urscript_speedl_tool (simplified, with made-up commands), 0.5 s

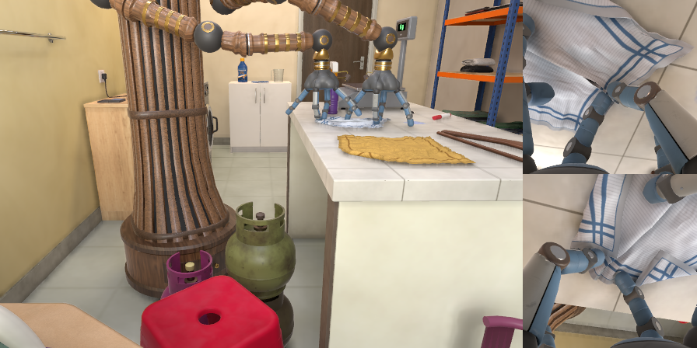R 238 224 1407, 5 100 -2, -51 1 -86, 26, tips 0 -23 179, 146 0 157, 0 23 178, -146 0 157. L 434 223 1326, 1 100 1, 53 -1 85, 0, tips 0 9 180, 116 0 177, 0 -10 179, -116 0 177. Camera 1072, 0 31 95, 100 0 0

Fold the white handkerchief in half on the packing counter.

right: speedl(in_tool([0.000, 0.000, 0.000, 0.00, 0.00, 0.00]), a=5)
right: rq_move(239)
right: set_thumb([0.000, 0.013, 0.001])
right: set_index([0.000, 0.000, 0.000])
right: set_middle([0.000, -0.013, -0.001])
right: set_ring([0.000, 0.000, 0.000])
left: speedl(in_tool([0.000, 0.000, 0.000, 0.00, 0.00, 0.00]), a=5)
left: rq_move(255)
left: set_thumb([0.000, 0.000, 0.000])
left: set_index([0.000, 0.000, 0.000])
left: set_middle([0.000, 0.000, 0.000])
left: set_ring([0.000, 0.000, 0.000])
